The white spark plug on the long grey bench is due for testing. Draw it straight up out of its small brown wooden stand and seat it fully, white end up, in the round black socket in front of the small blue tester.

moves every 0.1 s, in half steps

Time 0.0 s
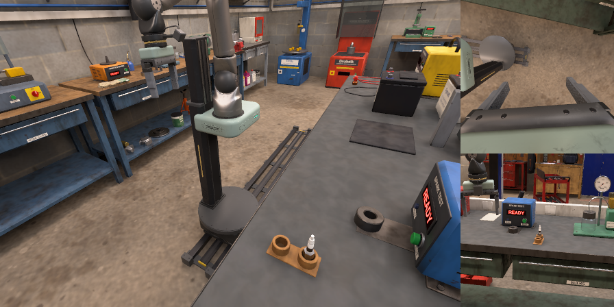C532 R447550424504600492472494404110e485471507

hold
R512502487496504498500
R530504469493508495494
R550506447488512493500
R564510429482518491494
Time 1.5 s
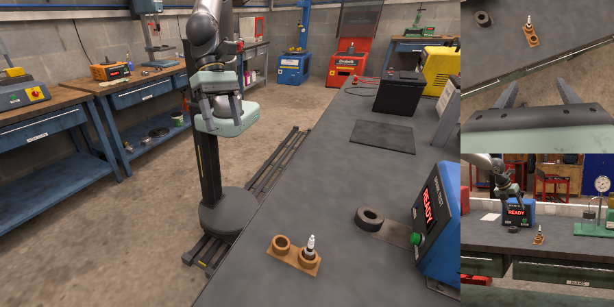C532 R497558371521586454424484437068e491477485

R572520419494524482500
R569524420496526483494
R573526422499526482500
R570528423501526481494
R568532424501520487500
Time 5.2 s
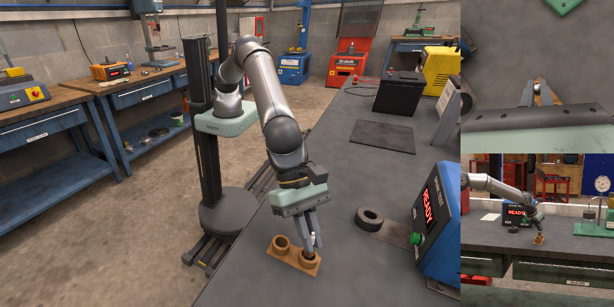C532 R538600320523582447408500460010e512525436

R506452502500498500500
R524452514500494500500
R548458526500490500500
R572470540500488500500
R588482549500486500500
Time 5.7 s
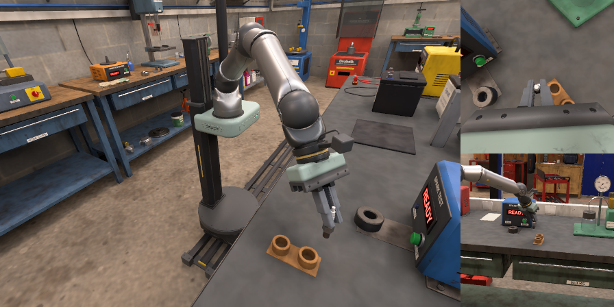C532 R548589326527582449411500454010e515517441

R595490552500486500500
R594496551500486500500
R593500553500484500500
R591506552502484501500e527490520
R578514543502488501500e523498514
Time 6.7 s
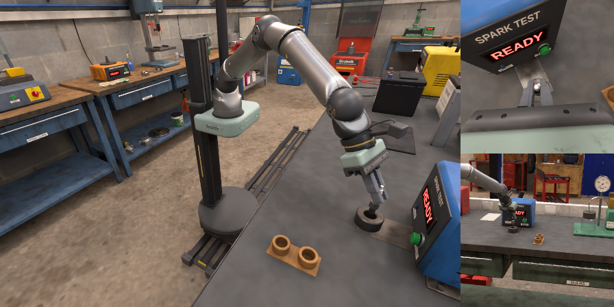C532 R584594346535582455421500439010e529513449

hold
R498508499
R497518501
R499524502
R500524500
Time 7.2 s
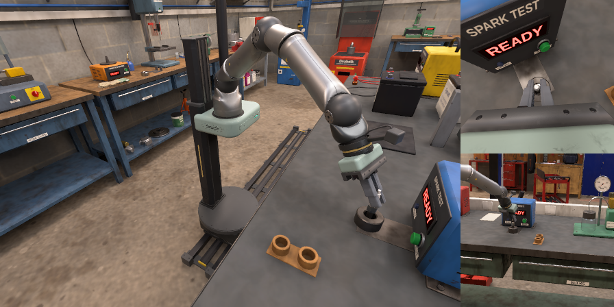C532 R584598346535582455421500439010e529514449

R500522500
R500520500
R500516500
R500514500
R500510500
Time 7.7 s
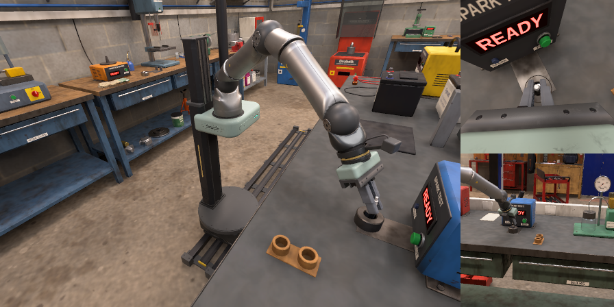C532 R584603346535582455421500439010e529516447

R500508500
hold
hold
R500502500500498500540
R500500500500498500540
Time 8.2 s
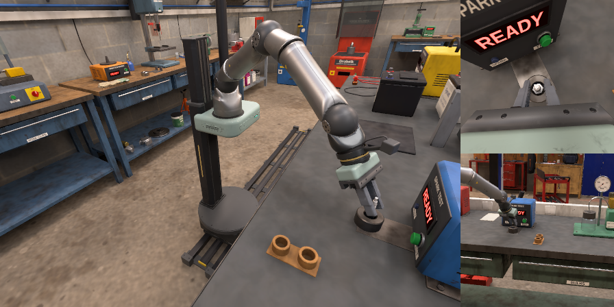C532 R584604346535582455421500438025e529517447

R500498500500500500531
R500496500
R499488502
R495476507
R489454515
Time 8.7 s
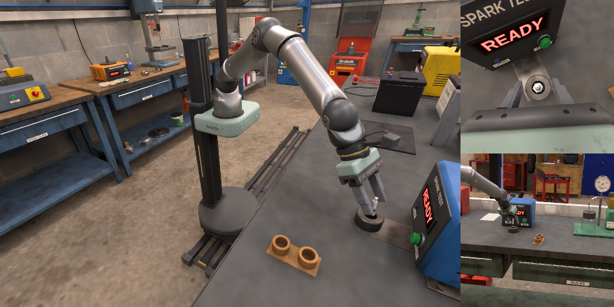C532 R583601347535582455421500438056e529515448

R483432521
R478414528
R476410531
R477420530
R482440523
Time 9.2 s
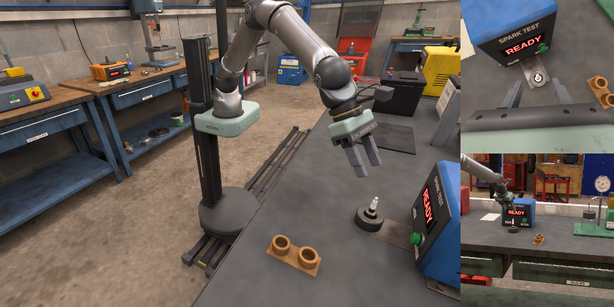C532 R577577355535582454421500439056e524499459

R491468511
R498490504
hold
hold
hold
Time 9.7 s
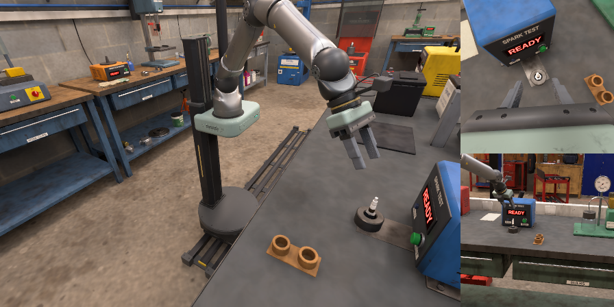C532 R576575356535582455421500438056e523497461

hold
hold
hold
hold
hold
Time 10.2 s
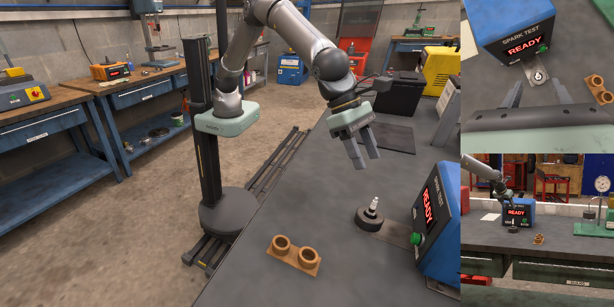C532 R576575356535582455421500438056e523497461

done
